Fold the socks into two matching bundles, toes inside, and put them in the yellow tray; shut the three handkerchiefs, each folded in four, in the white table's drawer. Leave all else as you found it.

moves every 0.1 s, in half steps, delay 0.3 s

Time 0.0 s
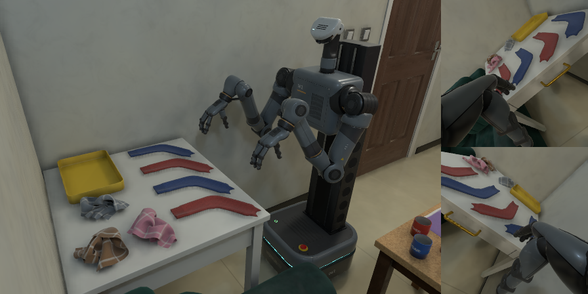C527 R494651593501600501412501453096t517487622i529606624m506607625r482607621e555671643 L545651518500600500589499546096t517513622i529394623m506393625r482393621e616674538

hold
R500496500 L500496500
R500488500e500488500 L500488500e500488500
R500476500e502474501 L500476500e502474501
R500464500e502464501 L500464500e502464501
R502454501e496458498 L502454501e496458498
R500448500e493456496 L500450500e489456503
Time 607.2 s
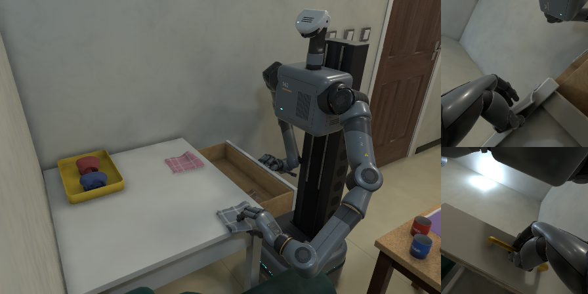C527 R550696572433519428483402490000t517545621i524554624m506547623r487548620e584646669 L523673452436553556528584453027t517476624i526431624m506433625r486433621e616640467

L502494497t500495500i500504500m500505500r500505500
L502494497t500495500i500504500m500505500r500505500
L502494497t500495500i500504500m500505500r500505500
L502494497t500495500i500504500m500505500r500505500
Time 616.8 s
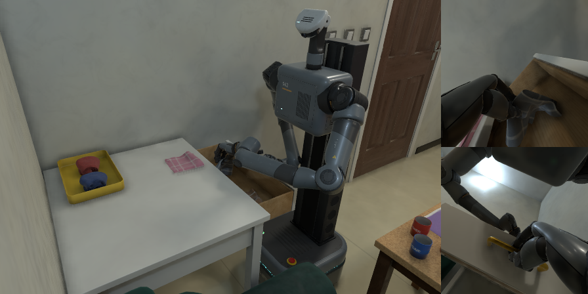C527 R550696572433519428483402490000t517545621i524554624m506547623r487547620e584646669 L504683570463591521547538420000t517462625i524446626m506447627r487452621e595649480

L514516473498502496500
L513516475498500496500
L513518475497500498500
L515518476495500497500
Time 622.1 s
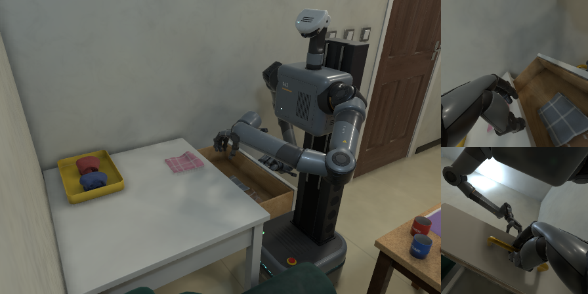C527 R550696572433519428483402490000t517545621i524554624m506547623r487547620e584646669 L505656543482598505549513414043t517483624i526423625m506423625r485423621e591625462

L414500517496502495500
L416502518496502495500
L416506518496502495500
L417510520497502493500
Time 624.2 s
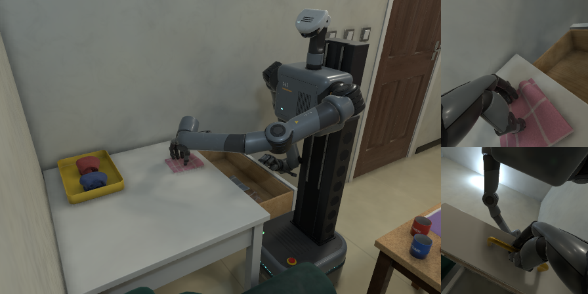C527 R550696572433519428483402490000t517545621i524554624m506547623r487547620e584646669 L460671553497600499546501411044t516484624i526424624m506423625r485423621e550619501

hold
hold
Lt501499500
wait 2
L506502494
L512502484
L521502466
L530502451501498498500
L535502444t500501500
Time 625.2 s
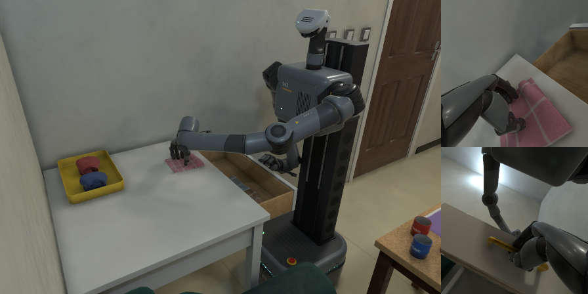C527 R550696572433519428483402490000t517545621i524554624m506547623r487547620e584646669 L461671552497600499546501411043t517483623i526422625m506423625r485423621e551619499

L536502442i500501500
L537502443498500499500
L537502443498498499500i500502500
L536502442t499501500
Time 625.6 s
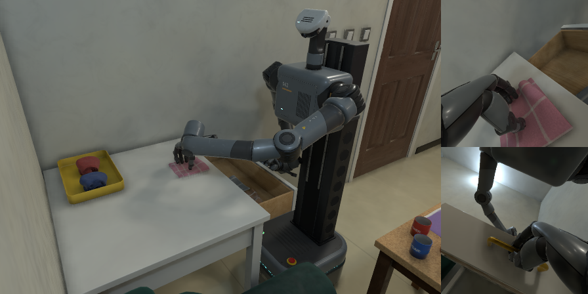C527 R550696572433519428483402490000t517545621i524554624m506547623r487547620e584646669 L467671542497600500547501412043t517482623i526422625m506423625r485423621e556621490

L537504440
L538504441
L538502441
L536504442t500502501
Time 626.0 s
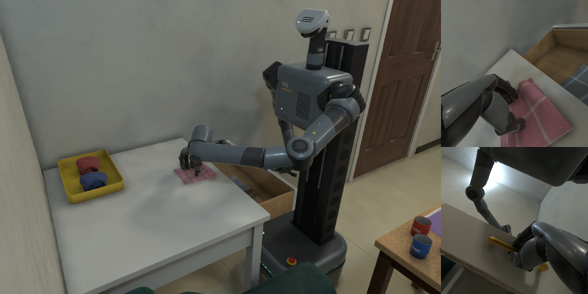C527 R550696572433519428483402490000t517545621i524554624m506547623r487547620e584646669 L474671530497600499548501412043t517483623i526423625m506423625r485423621e564623480

L536504442498498499500
L538502441
L538504441
L537504443t501501500
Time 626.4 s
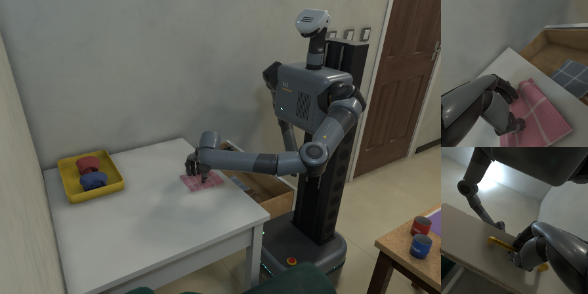C527 R550696572433519428483402490000t517545621i524554624m506547623r487547620e584646669 L483671516497600499548501412044t516483624i526423625m506423625r485423621e575624470

L537504443
L537502440500498500500
L537502440t500501499
L538502441
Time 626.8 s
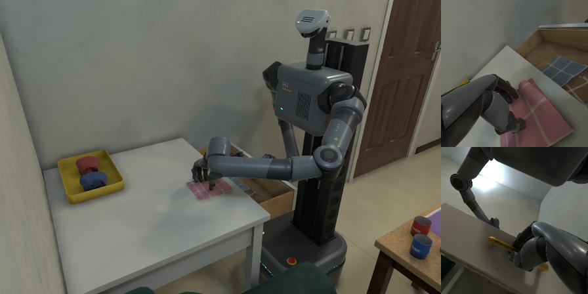C527 R550696572433519428483402490000t517545621i524554624m506547623r487547620e584646669 L490671504497600499549501413044t517483624i526423625m506423625r485423621e584624465

L537502443
L537502443
L537502443499498497500
L537502443t500499501
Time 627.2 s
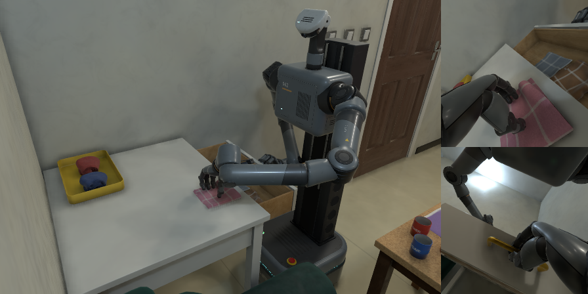C527 R550696572433519428483402490000t517545621i524554624m506547623r487547620e584646669 L497671493497600499549501413044t517484623i526424625m506423625r485423621e592623461

L536502442
L537502443t500499500
L537502443
L537504443500498500500
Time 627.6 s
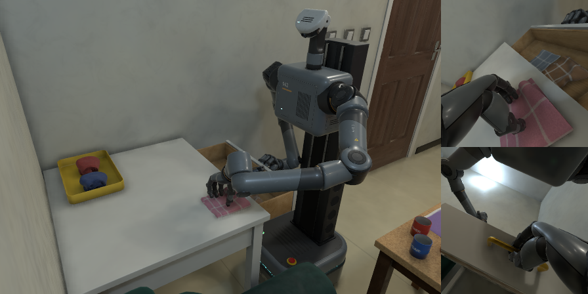C527 R550696572433519428483402490000t517545621i524554624m506547623r487547620e584646669 L506671480497600500550501413044t517483624i526423625m506423625r485423621e601622457

L536502442t500501500
L534502448
L527502460498500499500
L516502474
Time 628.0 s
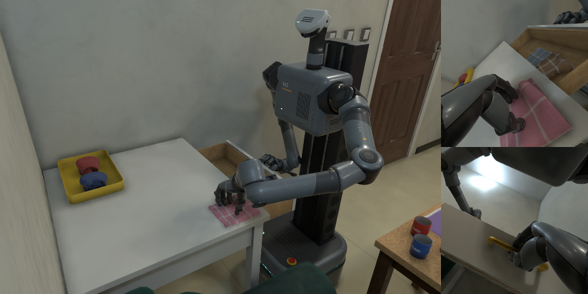C527 R550696572433519428483402490000t517545621i524554624m506547623r487547620e584646669 L513671468497600500551501414043t517483623i526423625m506423625r485423621e608620456

L507502488t500501500
hold
L503502499
hold
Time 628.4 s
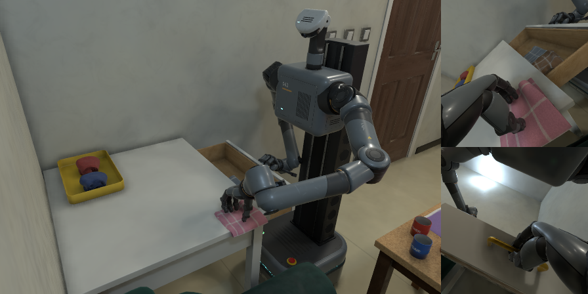C527 R550696572433519428483402490000t517545621i524554624m506547623r487547620e584646669 L517671462497600499551501414043t517483623i526423625m506423625r485423621e611619455

L500494500500500500500t500506501i500496501m500496500r500496500
L503484499502500501500t500506500i500495500
L504470498502500504500t500504500
L506458499505500508500
L507458493509500512500t500499500
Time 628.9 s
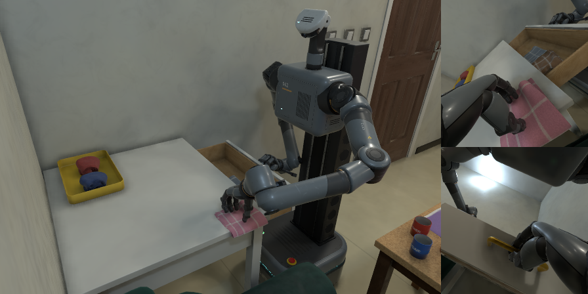C527 R550696572433519428483402490000t517545621i524554624m506547623r487547620e584646669 L517669462497600500551502414050t517487624i526421625m506420625r484420621e611618455

L511470486515498518500
L516480477520498522500i500501500
L522486469521498523500
L524490465521498523500
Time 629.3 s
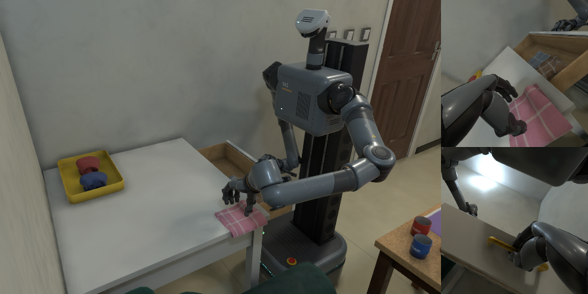C527 R550696572433519428483402490000t517545621i524554624m506547623r487547620e584646669 L518661460488599507551512415053t517488624i527419625m506419625r484419621e616618455

L525494464520498524500
L524498465520498524500
L522502469521496523500
L518508471522496521500
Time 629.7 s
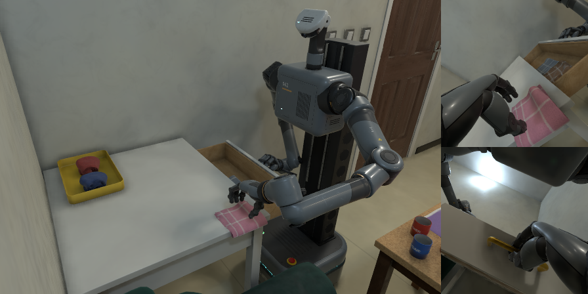C527 R550696572433519428483402490000t517545621i524554624m506547623r487547620e584646669 L522658453470593522548535419052t517488624i527419625m506419625r484419621e623622457

L518512471522496521500
L518518471522494521500
L516522474521494523500
L513526480522496521500
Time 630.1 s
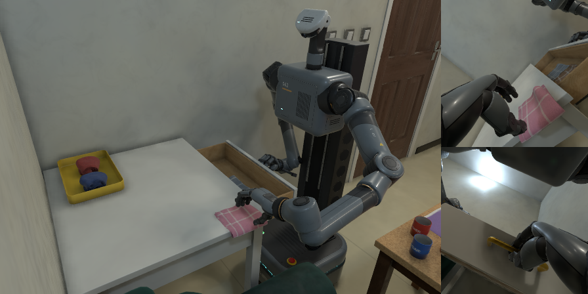C527 R550696572433519428483402490000t517545621i524554624m506547623r487547620e584646669 L525659448456583534543553427052t517488624i527419625m506419625r484419621e624627459

L510530487523496519500
L504538493521498515500
L501548498519500512500
L496546507516502508500
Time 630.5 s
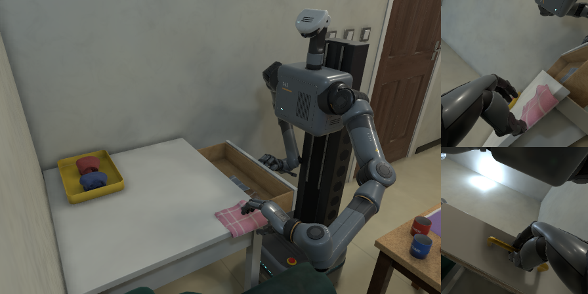C527 R550696572433519428483402490000t517545621i524554624m506547623r487547620e584646669 L528663443442567545536571440052t517488624i527419625m506419625r484419621e622634463

L491538515513504506500
L486524527510502504500
L480510540
L482502541500500500500
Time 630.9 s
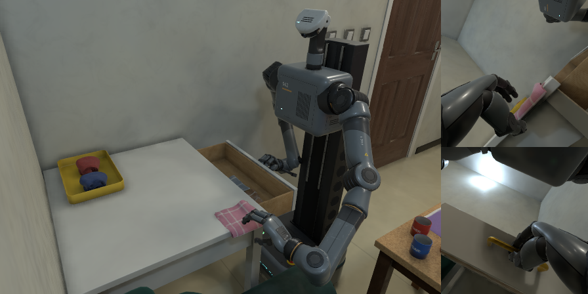C527 R550696572433519428483402490000t517545621i524554624m506547623r487547620e584646669 L527673444436554555528583452052t517488624i527419625m506419625r484419621e611640467

L486500531
L490500520
hold
hold
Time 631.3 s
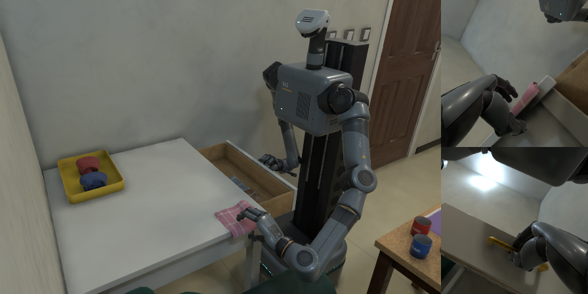C527 R550696572433519428483402490000t517545621i524554624m506547623r487547620e584646669 L523675452436553556528584453052t517488624i527419625m506419625r484419621e613644470

hold
L502498501t500495500i500505500m500505500r500505500
L505498503
Lt500495500i500505500m500505500
L504498500t500496500i500505500m500505500r500505500
L504494498t500496500i500505500m500505500
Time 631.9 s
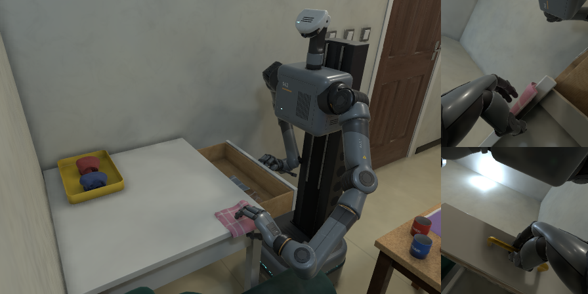C527 R550696572433519428483402490000t517545621i524554624m506547623r487547620e584646669 L523675453436553556528584453051t517487624i527420625m506420625r484420621e614644470

L504494498t500496500i500505500m500505500r500504500
L504494498t500496500i500505500m500505500r500504500
L502494497t500495500i500505500m500505500r500504500
L501494498t500495500i500505500m500505500r500504500
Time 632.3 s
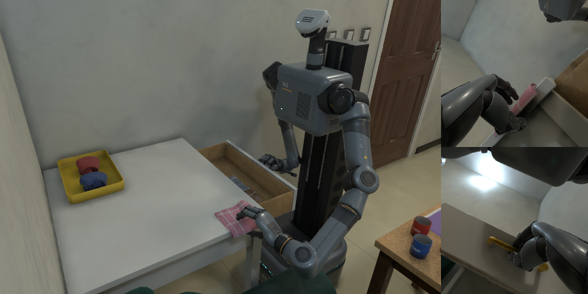C527 R550696572433519428483402490000t517545621i524554624m506547623r487547620e584646669 L523674453436553556528584453037t517481624i526428625m506428625r485427621e615644470

L501494498t500495500i500505500m500505500r500504500
L504494498t500495500i499505500m500505500r500504500
L504494498t500495500i499505500m500505500r500504500
L501494498t500495500i499505500m500505500r500504500
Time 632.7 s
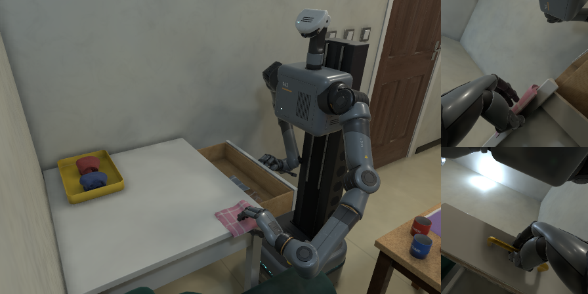C527 R550696572433519428483402490000t517545621i524554624m506547623r487547620e584646669 L524673453436553556528584453027t517476624i525433625m506433625r485431621e615643470

L501494498t500495500i499506500m500505500r500504500
Ri499484493 L502494497t500495500i499506500m500505500r500504500
L504494498t500495500i499506500m500506500r500504500
L502494497t500494500i499506500m500506500r500504500
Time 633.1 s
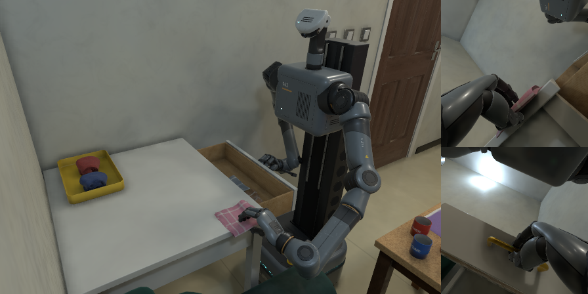C527 R550696572433519428483402490000t517545621i524554624m506547623r487547620e584646669 L524672452436553556528584453016t517471624i525439625m506439625r486435621e616643470

L502496497t500494500i499506500m500506500r500504500
L502496497t500494500i499507499m500506500r500504500
Lt500493499m500506499r500504500
Lt500494499i500504499m500503499r500505500
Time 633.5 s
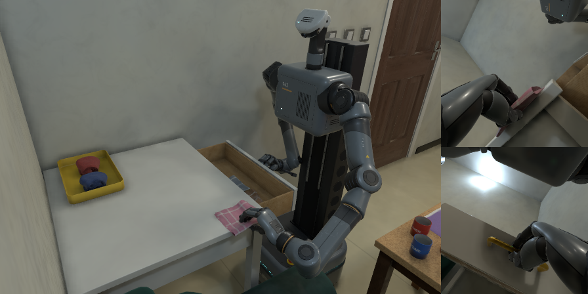C527 R550696572433519428483402490000t517545621i524554624m506547623r487547620e584646669 L524671452436553556528584453003t517465624i524445625m506445625r486440621e616643469

Lt501488496i499507497m500504497r501509500
Lt502480494i499511496m500506497
Lt502476491i499515494m500508496
hold
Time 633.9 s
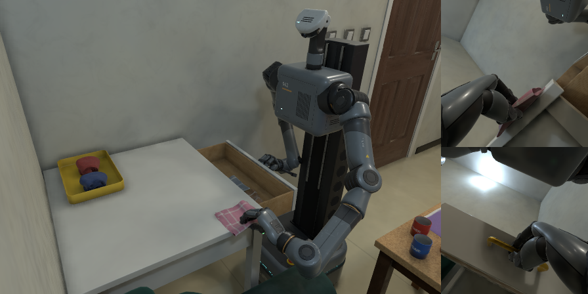C527 R550696572433519428483402490000t517545621i524554624m506547623r487547620e584646669 L524670451436553556528584453000t517465625i524448625m506449626r487445621e616643469

hold
L500484504497500498500
L499468506491500495500
L497450512484500492500
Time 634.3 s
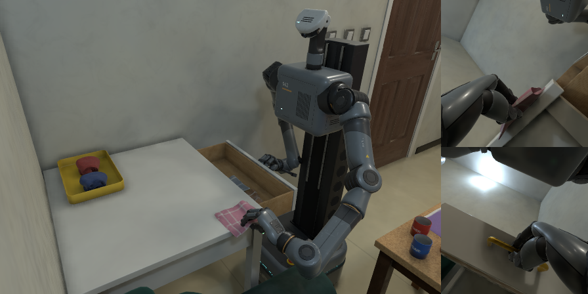C527 R550696572433519428483402490000t517545621i524554624m506547623r487547620e584646669 L524671451436553556528584453000t517463625i524447626m506448626r487452621e616643469

L494440517480500490500
L494434522479500489500e534474483
L494436525480500487500
L494438529480500487500
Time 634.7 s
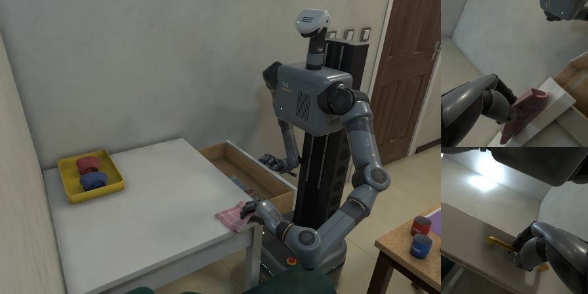C527 R550696572433519428483402490000t517545621i524554624m506547623r487547620e584646669 L523661454440562550533576444000t517463625i524447626m506448626r487453621e623638466

L493442534479500489500
L493448538479500489500
L493456542481500488500
L493468550486500492500
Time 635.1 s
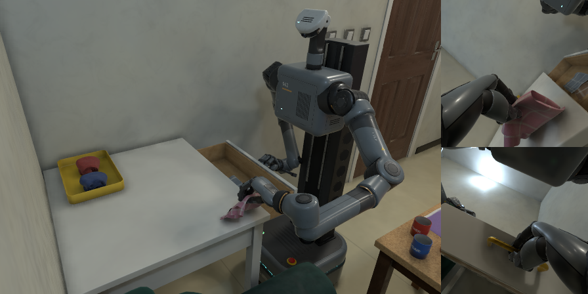C527 R550696572433519428483402490000t517545621i524554624m506547623r487547620e584646669 L522650458446574540539564434000t517463625i524447626m506448626r487453621e628633463

L496478556490500494500
L500484561493500496500
L502486565497502498500
L504490566497502498500
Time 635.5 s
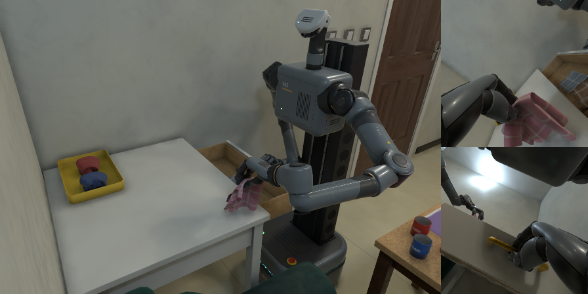C527 R550696572433519428483402490000t517545621i524554624m506547623r487547620e584646669 L520641470453583529544551426000t517463625i524447626m506448626r487453621e632624459

L505490564497500498500
L504492566499500497500
L504492566499500497500
L501494564497500498500e497498498
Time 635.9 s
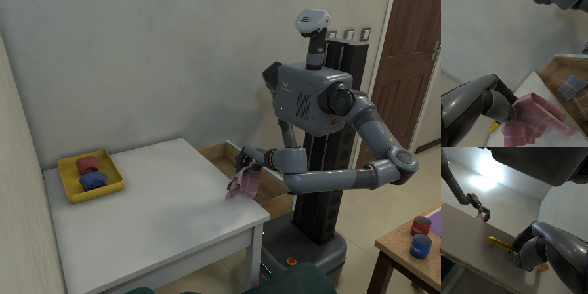C527 R550696572433519428483402490000t517545621i524554624m506547623r487547620e584646669 L521639482455585526544547424000t517463625i524447626m506448626r487453621e634622459

L500496566497502498500
L497496566497502498500
L494498567
L492500566
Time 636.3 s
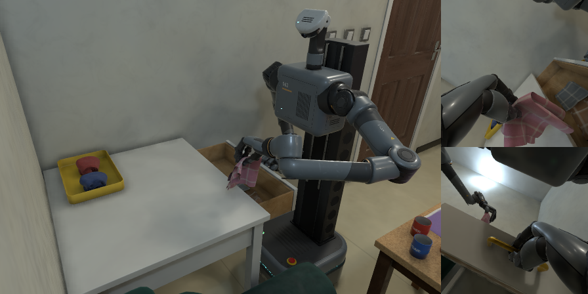C527 R550696572433519428483402490000t517545621i524554624m506547623r487547620e584646669 L521638497457587525546545423000t517463625i524447626m506448626r487453621e635621458

L493502564500500500500
L495504565499500497500
L494504567
L492504566
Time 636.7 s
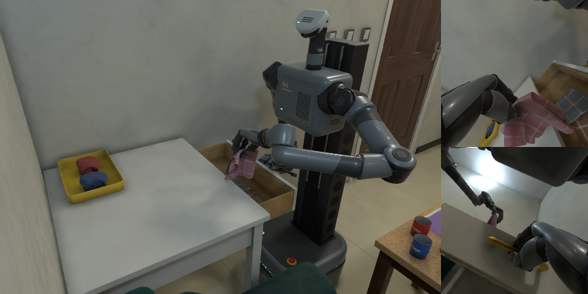C527 R550696572433519428483402490000t517545621i524554624m506547623r487547620e584646669 L519638513458588523546543422000t517463625i524447626m506448626r487453621e630620457

L492506563500502500500
L492506563e454510502
L491508565e451510503
L488508565499500497500e445506501
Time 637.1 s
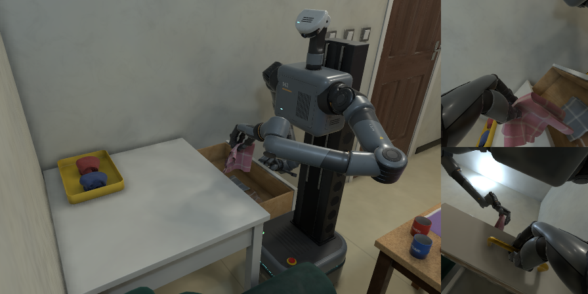C527 R550696572433519428483402490000t517545621i524554624m506547623r487547620e584646669 L518639526459588523546542422000t517463625i524447626m506448626r487453621e624619456

L489510564
L487510563
L485510562
L483510562498502499500
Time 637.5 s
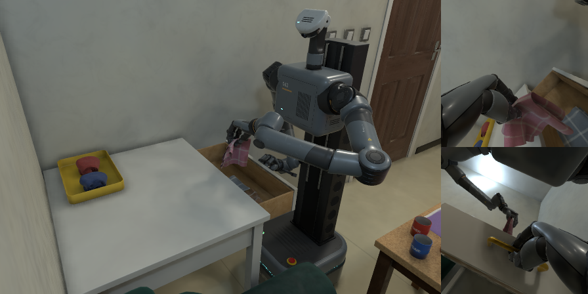C527 R550696572433519428483402490000t517545621i524554624m506547623r487547620e584646669 L515642542461589523547540421000t517463625i524447626m506448626r487453621e609621456

L481510561
L478512559
L476512558500500500500
L476514558501500498500
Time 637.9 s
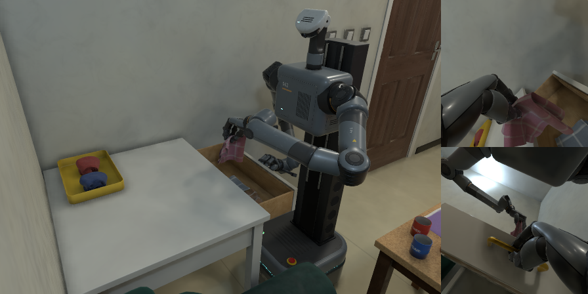C527 R550696572433519428483402490000t517545621i524554624m506547623r487547620e584646669 L511644554461590522546540421000t517463625i524447626m506448626r487453621e599623459

L473516556e450530542
L473518556500500500500e461548556
L474520554e472562568
L472522553500500500500e481564573
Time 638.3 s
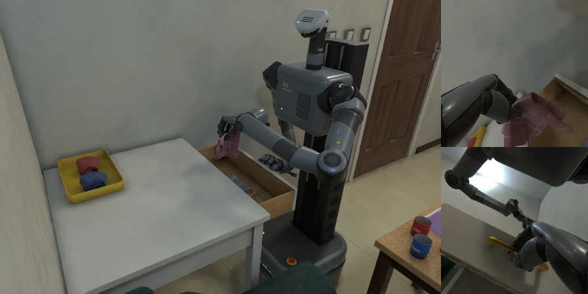C527 R550696572433519428483402490000t517545621i524554624m506547623r487547620e584646669 L506648566462590522547539421000t517463625i524447626m506448626r487453621e586628466

L472524553e484560575
L473526551500500500500e486546572
L473526551
L473526551
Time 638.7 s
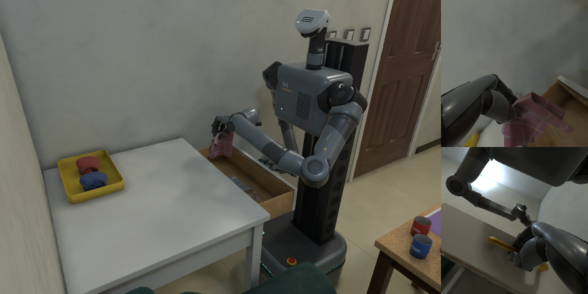C527 R550696572433519428483402490000t517545621i524554624m506547623r487547620e584646669 L498653580463590522547539420000t517463625i524447626m506448626r487453621e578643484

L473526547500500500500
L479522538
L485516528
L493508515502500501500
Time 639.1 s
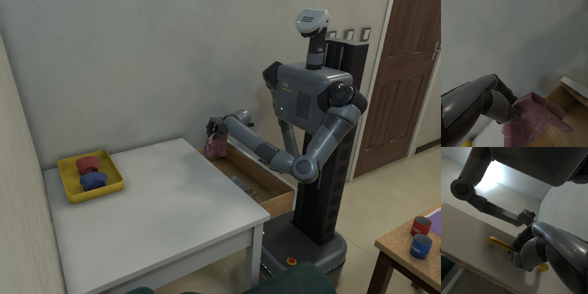C527 R550695572433519428483402491000t517545621i524554624m506547623r487547620e584646669 L492659591464590522547538420000t517463625i524447626m506448626r487453621e573646495

hold
hold
hold
hold
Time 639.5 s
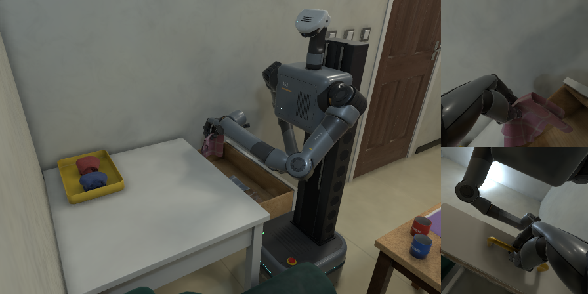C527 R550695572433519428483402491000t517545621i524554624m506547623r487547620e584646669 L490662595464590523547539421000t517463625i524447626m506448626r487453621e572647499

hold
hold
hold
hold
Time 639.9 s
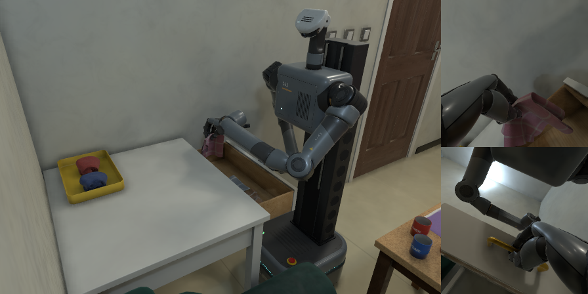C527 R550695572433519428483402491000t517545621i524554624m506547623r487547620e584646669 L490662595464590523547539421000t517463625i524447626m506448626r487453621e572647499

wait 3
L500504504
L495508509
L492514514502500501500
L489520517503500502500
L491524515503500502500
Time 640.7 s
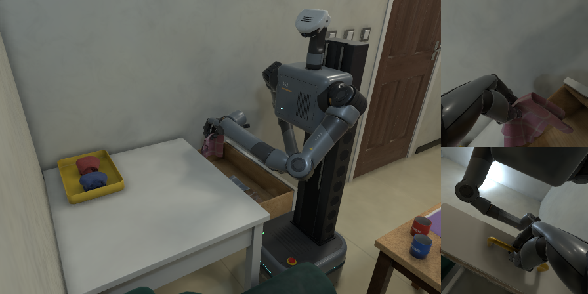C527 R550695572433519428483402491000t517545621i524554624m506547623r487547620e584646669 L490662596464590523547539421000t517463625i524447626m506448626r487453621e572647500

L493526512503500502500
L495530509503500502500
L500530504505500503500e507506500
L501530498
